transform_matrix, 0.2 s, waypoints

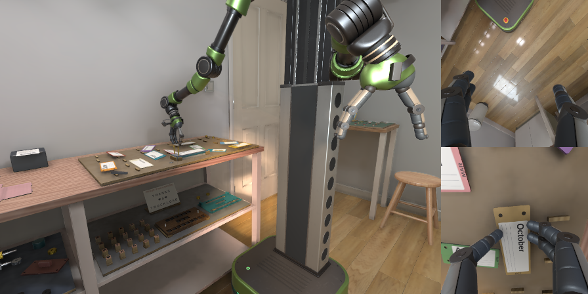R 234 -619 39, 0 0 -100, 0 -100 0, 39, tips 0 -28 145, 12 28 146, -12 28 147. L 322 390 214, 0 0 -100, -58 82 0, 126, tips 0 75 145, 12 -74 147, -12 -74 147. Base. Camera 872 527 295, -63 -74 -22, -76 65 -3
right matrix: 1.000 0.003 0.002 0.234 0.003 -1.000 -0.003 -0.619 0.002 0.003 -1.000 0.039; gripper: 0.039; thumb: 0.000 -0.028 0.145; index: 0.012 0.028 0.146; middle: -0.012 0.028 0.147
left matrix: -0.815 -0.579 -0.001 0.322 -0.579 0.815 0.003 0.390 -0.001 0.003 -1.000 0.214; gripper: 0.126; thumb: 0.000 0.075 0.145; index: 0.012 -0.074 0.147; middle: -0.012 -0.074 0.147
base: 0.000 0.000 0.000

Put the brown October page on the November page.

right matrix: 1.000 0.003 0.001 0.234 0.003 -1.000 -0.002 -0.619 0.001 0.002 -1.000 0.050; gripper: 0.024; thumb: 0.000 -0.017 0.142; index: 0.012 0.020 0.144; middle: -0.012 0.019 0.145
left matrix: -0.815 -0.579 0.000 0.322 -0.579 0.815 0.003 0.391 -0.002 0.003 -1.000 0.214
